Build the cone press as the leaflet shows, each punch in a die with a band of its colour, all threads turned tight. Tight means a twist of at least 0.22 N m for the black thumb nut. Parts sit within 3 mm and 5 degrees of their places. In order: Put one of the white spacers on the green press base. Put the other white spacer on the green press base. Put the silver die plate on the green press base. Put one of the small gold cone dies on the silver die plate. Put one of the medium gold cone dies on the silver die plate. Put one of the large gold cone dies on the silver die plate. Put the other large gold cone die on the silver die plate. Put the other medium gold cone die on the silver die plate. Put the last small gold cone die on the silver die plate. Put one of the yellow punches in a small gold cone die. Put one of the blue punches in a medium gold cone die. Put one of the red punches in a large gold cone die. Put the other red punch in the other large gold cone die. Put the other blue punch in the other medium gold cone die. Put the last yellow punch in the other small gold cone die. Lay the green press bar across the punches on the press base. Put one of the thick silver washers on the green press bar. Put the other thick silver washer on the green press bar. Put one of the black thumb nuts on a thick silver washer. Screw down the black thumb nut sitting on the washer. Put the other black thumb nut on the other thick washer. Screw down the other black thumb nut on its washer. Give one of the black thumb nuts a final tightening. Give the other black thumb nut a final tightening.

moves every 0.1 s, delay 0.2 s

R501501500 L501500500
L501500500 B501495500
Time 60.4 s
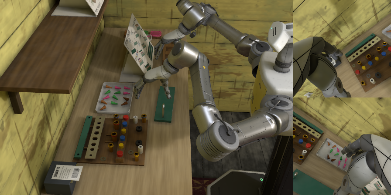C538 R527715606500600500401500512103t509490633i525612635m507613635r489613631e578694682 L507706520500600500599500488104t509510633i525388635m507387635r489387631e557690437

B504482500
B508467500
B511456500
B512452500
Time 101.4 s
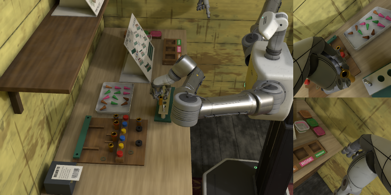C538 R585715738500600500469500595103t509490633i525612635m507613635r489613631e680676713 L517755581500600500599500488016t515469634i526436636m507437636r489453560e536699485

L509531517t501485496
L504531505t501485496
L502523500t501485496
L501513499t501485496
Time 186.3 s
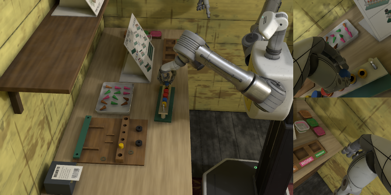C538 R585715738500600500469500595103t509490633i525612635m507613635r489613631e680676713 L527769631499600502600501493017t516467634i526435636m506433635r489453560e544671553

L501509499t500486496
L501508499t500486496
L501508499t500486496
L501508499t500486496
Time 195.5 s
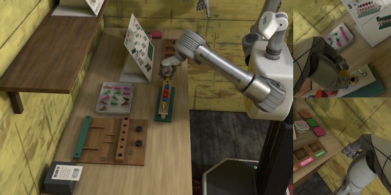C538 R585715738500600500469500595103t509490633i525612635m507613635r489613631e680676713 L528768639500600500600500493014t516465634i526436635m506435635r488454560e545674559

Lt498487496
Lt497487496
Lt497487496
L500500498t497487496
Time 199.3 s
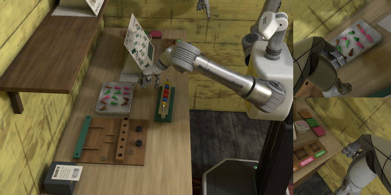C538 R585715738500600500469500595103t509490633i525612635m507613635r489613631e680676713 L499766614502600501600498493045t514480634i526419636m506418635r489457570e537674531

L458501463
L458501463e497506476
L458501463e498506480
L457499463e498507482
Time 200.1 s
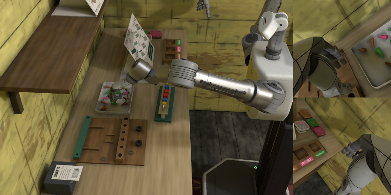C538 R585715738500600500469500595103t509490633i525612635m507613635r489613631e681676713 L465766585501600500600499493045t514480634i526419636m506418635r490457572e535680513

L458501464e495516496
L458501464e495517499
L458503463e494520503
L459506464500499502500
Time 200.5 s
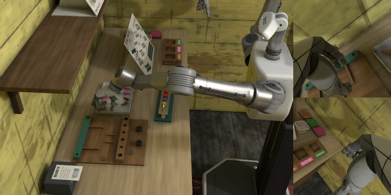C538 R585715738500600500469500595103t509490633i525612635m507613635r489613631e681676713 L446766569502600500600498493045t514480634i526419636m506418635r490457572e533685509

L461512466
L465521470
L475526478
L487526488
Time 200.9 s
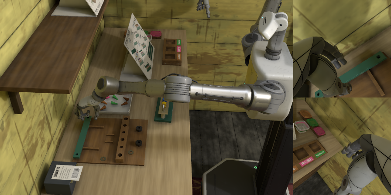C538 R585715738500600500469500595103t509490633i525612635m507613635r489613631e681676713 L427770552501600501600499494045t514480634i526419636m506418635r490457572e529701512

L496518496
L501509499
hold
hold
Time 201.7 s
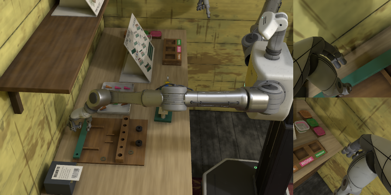C538 R585715738500600500469500595103t509490633i525612635m507613635r489613631e681676713 L421779548500600500600500494045t514480634i526419636m506418635r490457572e528709515

L503500500
hold
hold
L501510499t501496500i500504500m500503500
L502520499t501495500i500506500m500505500
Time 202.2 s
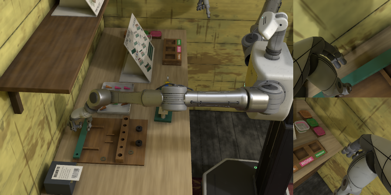C538 R585715738500600500469500595103t509490633i525612635m507613635r489613631e681676713 L421779548500600500600500494045t514480634i526419636m506418635r490457572e528709515

L502524500t501495500
L501521500t501496500i500506500m500505500e500512510
L502516499t501496500i500506500m500505500e498510508
L502508499i500506500m500505500
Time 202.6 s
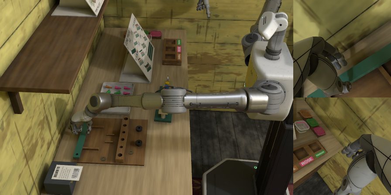C538 R585715738500600500469500595103t509490633i525612635m507613635r489613631e681676713 L421786548500600500600500494035t514475634i526424636m506423635r490457572e528714517

L502504499t501496500i500506500m500505500
L502502499t501496500i500501499m500505500
Lt500495499i499504499m500502499
Lt501483495i498510497m500507497r500499497
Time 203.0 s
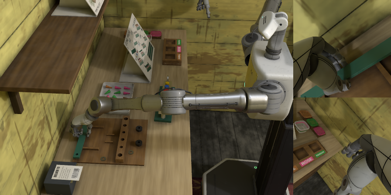C538 R585715738500600500469500595103t509490633i525612635m507613635r489613631e681676713 L421790548500600500600500494028t515472634i526429636m506428635r490457572e528716517

Lt503472490i497517495m500513494r500500497
Lt503469488i497518494m500515494r500500497
Lt503469489i498519494m499515494r500500497
L502498499t503470489r500500497
L502490499t503470489r500500497
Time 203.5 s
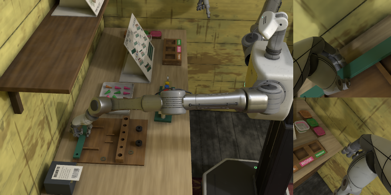C538 R585715738500600500469500595103t509490633i525612635m507613635r489613631e681676713 L421790548500600500600500494024t515470634i525430636m507429635r490457569e528716517

L502478499t503469488r500500497
L503461500t503469488r500499497
L507449502t503468488r500499497e502466494
L517449509500501500500t503469488r500499497e505458491
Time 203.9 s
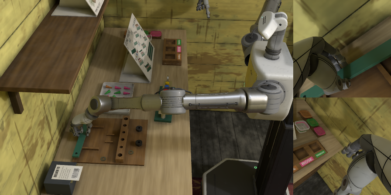C538 R585715738500600500469500595103t509490633i525612635m507613635r489613631e681676713 L421787548500600500600500494024t515470634i527431636m506430635r490457565e528713516

L527455515t503469488e507456488
L537468521t503469488r500499498e510458486
L543479525500501500500t503469488r499498499e510464488
L546488527t503469488e510470491
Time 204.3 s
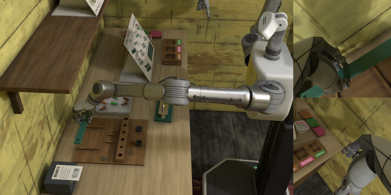C538 R585715738500600500469500595103t509490633i525612635m507613635r489613631e681676713 L427768552500600500600500493024t515470634i527430636m506430635r489455561e530696510

L547494528500501499500t503469488e508476497
L547497528t503469488e507481499
L547498528500501499500t503469488e506484501
L547498529t503469488e505486504
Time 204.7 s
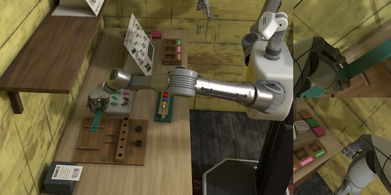C538 R585715738500600500469500595103t509490633i525612635m507613635r489613631e681676713 L445762564499600500600501492024t515470634i527430636m506430635r489453560e535682505

L547499529501501499500t503469488e504487507
L547498529t503469488e504487509
L547498529500501499500t503469488e503489512
L546498529t503469488e503489515
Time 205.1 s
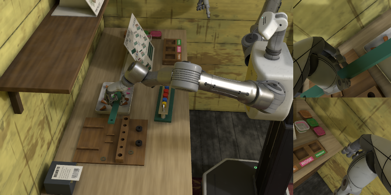C538 R585715738500600500469500595103t509490633i525612635m507613635r489613631e681676713 L467761578499600500600501491024t515470634i527430636m506430635r489453560e538675506

L547499529500501499500t503469488e503490517
L547498528t503469488e503490519
L547499528500501500500t503469488e503490522
L546498528500501500500t503469488e503490525
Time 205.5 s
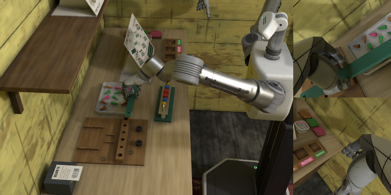C538 R585715738500600500469500595103t509490633i525612635m507613635r489613631e681676713 L486761591500600500600500490024t515470634i527430636m506430635r489453560e539671512

L547498529t503469488i496518494e504491527
L546498528500501499500t503469488e505491529
L546500528t503469488e505493531
L544503526500501499500t503469488e505495532
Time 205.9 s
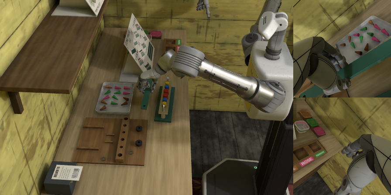C538 R585715738500600500469500595103t509490633i525612635m507613635r489613631e681676713 L503761602499600500599501489024t515470634i527430636m506430635r489453560e540668520

L540507524t503469488e504499531
L528510516500501500500t502469488e502503524
L516512508t502469488e500505516
L506508502t502469488
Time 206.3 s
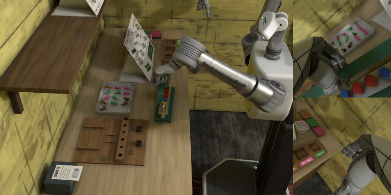C538 R585715738500600500469500595103t509490633i525612635m507613635r489613631e680676713 L521762614500600500599500488024t515470634i525430636m506430635r489453560e541667533

Lt502469488
Lt502469488
Lt502469488
Lt502469488
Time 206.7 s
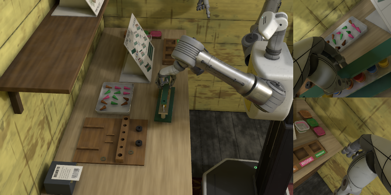C538 R585715738500600500469500595103t509490633i525612635m507613635r489613631e680676713 L525766616500600500599500488024t515470634i525430636m506430635r489453560e541668537

Lt502469488
Lt502469488
L501498498t502469488
Lt501469488
Lt501469488
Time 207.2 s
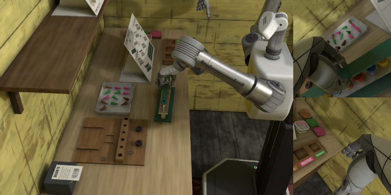C538 R585715738500600500469500595103t509490633i525612635m507613635r489613631e680676713 L525766616500600500599500487024t515470634i525430636m506430635r489453560e541668537

Lt501469488
Lt501469488m500514494
L500500499501500500500t501469488
L500502499502501500500t501469488
L501504498502501500500t501469488
L501505498t501469488
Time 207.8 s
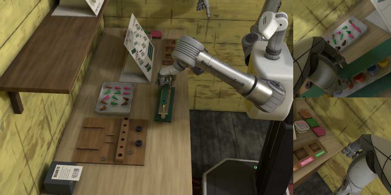C538 R585715738500600500469500595103t509490633i525612635m507613635r489613631e680676713 L525766616500600501599500487024t515470634i525430636m507430635r489453560e540669536

L501505498t501469488
L501506499t501469488
L501507499t501469488
L501508499t501469488
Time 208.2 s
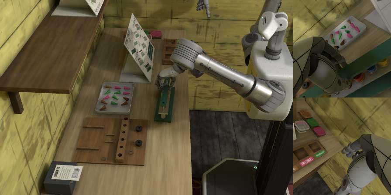C538 R585715738500600500469500595103t509490633i525612635m507613635r489613631e680676713 L525769616500600502599500487024t515470634i525430636m507430635r489453560e539671536

L501506498t501469488
Lt500469488
L501500499t500469488i498518494
L501499499t500469488
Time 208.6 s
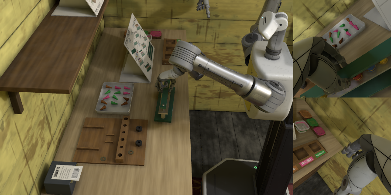C538 R585715738500600500469500595103t509490633i525612635m507613635r489613631e680676713 L525772616500600502599500487024t515470634i525430636m507430635r489453560e538674537

Lt500469488
L501500499t500484495i499509497m500507497
L501501499t500499500i499500500m500501500
Lt500501500i499499500m500499500
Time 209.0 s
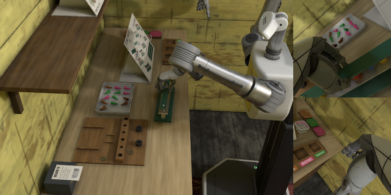C538 R585715738500600500469500595103t509490633i525612635m507613635r489613631e680676713 L525773616500600502599500487024t515470634i526430636m507430635r489453560e538674537

L501501499
L501498499t500500499i500499500m500499500
L501493499i500499500m500499500e504491499
L501486499t499504500i500495500m500495500e506486498
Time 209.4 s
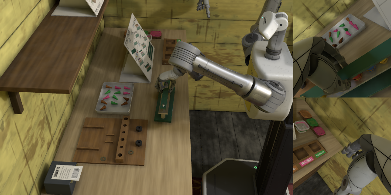C538 R585715738500600500469500595103t509490633i525612635m507613635r489613631e680676713 L525773616500600502599500487028t515473634i525428636m507428635r489453560e538674537

L501481498t499507500i500492499m500492500r500502505e507484496
L501481498i500492499m500492500r501503507e507484495
L501485499m500496500r501503507e506488497
L501490499i500498500r500501506e504492498
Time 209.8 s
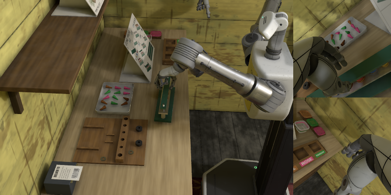C538 R585715738500600500469500595103t509490633i525612635m507613635r489613631e680676713 L525766616500600502599500487039t514477634i525422636m507422635r489455563e540670536

Lr500500504e502496499
hold
L501501499
Lr500500501
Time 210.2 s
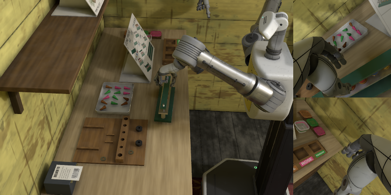C538 R585715738500600500469500595103t509490633i525612635m507613635r489613631e680676713 L525763616500600502599500487044t514480634i525419635m507419635r489456571e541667535

Lt500500501i500499501
Lt499507502i499491502m499511494
Lt497518502i495480502m498524478
Lt496526499i493477499m499531458
Lt497523498i494479497m501522453
Li495488497m501510472
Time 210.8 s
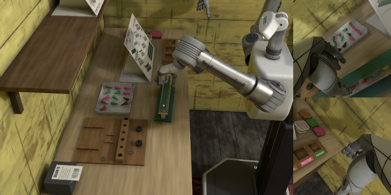C538 R585715738500600500469500595103t509490633i525612635m507613635r489613631e680676713 L525763616500600502599500487054t512491636i523404638m505438621r489456571e541667535

Lm501501487
Lm500500495
Lt500501500
L498497495t501495501i500503501m500500498
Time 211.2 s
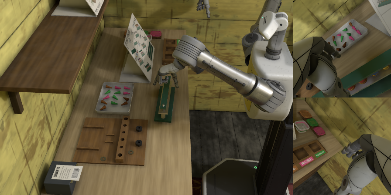C538 R585715738500600500469500595103t509490633i525612635m507613635r489613631e680676713 L525763616500600502599500487072t509509633i516388634m506453583r489456571e541667535

L494492489501501500500t501491501i500507501
L486490479501503500500t502489501i500509501
L477492467500505500500i500510500e500496461
L470496459500506500500i500510500e500499454
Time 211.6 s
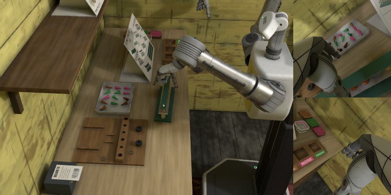C538 R585715738500600500469500595103t509490633i525612635m507613635r489613631e680676713 L523761614500600502599500486068t509506634i516391635m506453580r489456571e541666532

L468500456500506500500t501498498i500510496e501503451
L468502455500506500500t501495499i500511493e502506452
L468502454499506500500t502491496i500510490e504507453
L468503455499506501500t502490493i500510491e506507456
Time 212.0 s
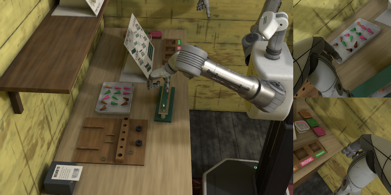C538 R585715738500600500469500595103t509490633i525612635m507613635r489613631e680676713 L512759599500600502598500478052t511498634i516405635m507453580r489456571e541666513

L468503455500505501500t503490490i501510495e508507460
L468503455500505500500t502490491i500504498e510506463
L468503454500505500500t502490495i500503500e510505467
L467504454500505500500t501491498i500504500e510505471
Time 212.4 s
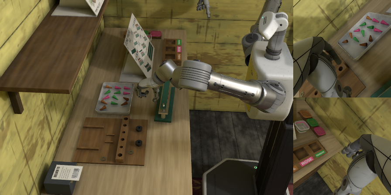C538 R585715738500600500469500595103t509490633i525612635m507613635r489613631e680676713 L498760580500600501595500470033t513486627i517419624m507453580r489456571e544670494

L467503454500505500500t499502504i501504499e510503476
L467503455500505501500t499496502i502511497m500500497r500500498e509502481
L468502456500506501500t499505499i500501500m500500501r500501500e507505483
L468503455500506501500t500500497m500500501r500500501e505508484
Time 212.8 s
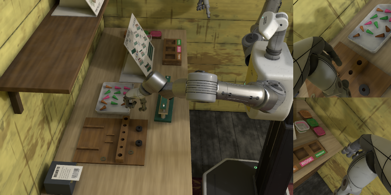C538 R585715738500600500469500595103t509490633i525612635m507613635r489613631e680676713 L484761561501600501593499462022t515477623i517424624m507453580r489456571e548672481

L468504454500505501500t500501498r500500501e503511486
L468504455500505500500t501497499e501512489
L468505455499506500500t500496499i500502499e498511495
L468510456499507501500t501489498i502510497m500500497r500500497e495514497
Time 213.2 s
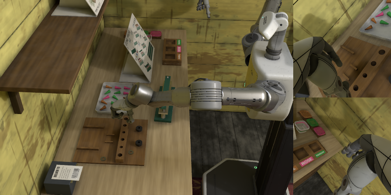C538 R585715738500600500469500595103t509490633i525612635m507613635r489613631e680676713 L468762539501600501589500454023t515479623i517425624m507453580r489457572e551677472

L469517458499507501500t500497500i500499500m501500500r500499500
L474526463499507501500m500500501r500500501
L480535471499507501500m500500502
L487536480499505501500
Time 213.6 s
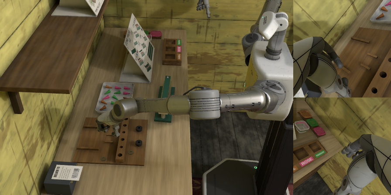C538 R585715738500600500469500595103t509490633i525612635m507613635r489613631e681676713 L455768521501600501584500445014t516471622i518429622m507453579r489456570e548687470

L495530490500503501500
L500518497500502501500
L501508499
L501502500
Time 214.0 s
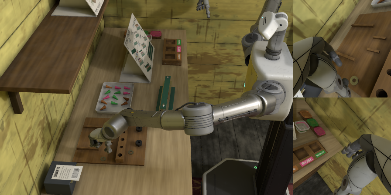C538 R585715738500600500469500595103t509490633i525612635m507613635r489613631e681676713 L450780514500600501580500440018t516473622i517425623m507453580r489457572e545697469

hold
hold
hold
hold
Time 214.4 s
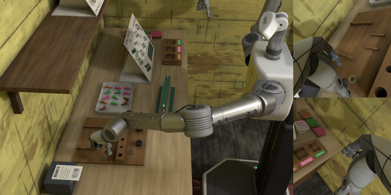C538 R585715738500600500469500595103t509490633i525612635m507613635r489613631e681676713 L450782514500600500580500440018t516474622i517425623m507453580r489457572e545698469

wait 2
L501508501e496502505
L501517501e495506506
L501524500e494512505
L501527499e494514505
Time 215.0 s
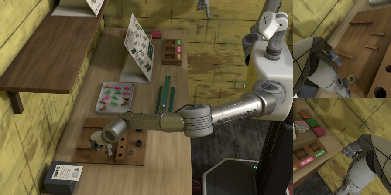C538 R585715738500600500469500595103t509490633i525612635m507613635r489613631e681676713 L450784515500600500580500439018t516474622i517425623m507453580r489457572e545698470

L501523500
L502517500
L501507499
L501502499
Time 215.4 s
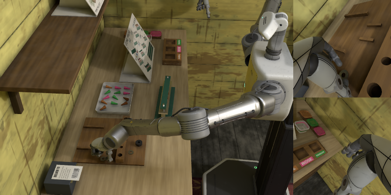C538 R585715738500600500469500595103t509490633i525612635m507613635r489613631e681676713 L450795515500600500580500439018t516474622i517425623m507453580r489457572e542704472

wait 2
Lt500498500i500501500
Lt501495500i500504500
hold
Lt501495500i501504500
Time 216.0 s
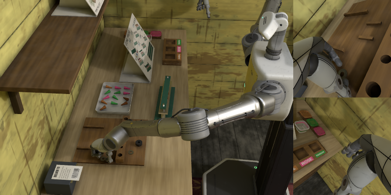C538 R585715738500600500469500595103t509490633i525612635m507613635r489613631e681676713 L450795515500600500580500440018t516473622i517425623m507453580r489457572e542704472

Lt501495500i501504500
Lt501495500i501504500
Lt501495500i500504500
Lt501495500i500504500
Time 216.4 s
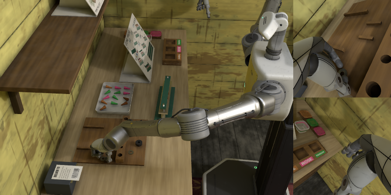C538 R585715738500600500469500595103t509490633i525612635m507613635r489613631e681676713 L450795515500600500580500440008t517466622i518430623m507453580r489457572e542704472

Lt500499500i500501500r500500499
Lt500496498i500504498m500500498r500500498
Lt501495498i501505498m500500496r500500497
Lt501493498i501507498r500500497
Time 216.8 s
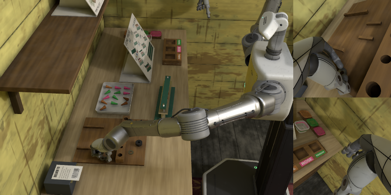C538 R585715738500600500469500595103t509490633i525612635m507613635r489613631e681676713 L450795515500600500580500440006t517465623i518431624m507453580r489457571e542704472

Li501507498m500500497r500500497
Lt501492497i501508497m500500497r500500497
Lt501491497m500500497r500500497
hold
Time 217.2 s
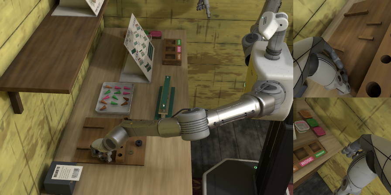C538 R585715738500600500469500595103t509490633i525612635m507613635r489613631e681676713 L450795515500600500580500440006t517465623i518431624m507453576r489457568e542704472

Lt501491497m500500497r500499497
hold
Lt500491497m500500497r500499497
L501500499t500491497m500500497r500499497
hold
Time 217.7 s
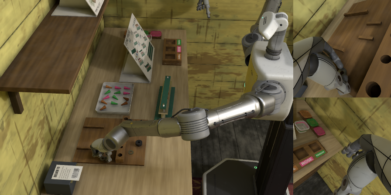C538 R585715738500600500469500595103t509490633i525612635m507613635r489613631e681676713 L450795515500600500580500440006t517465623i518431624m507453572r489456564e542704472

L501499500
L501497500t500491497m500499498r500498499
L501494499t500491497
L501491499t500491497
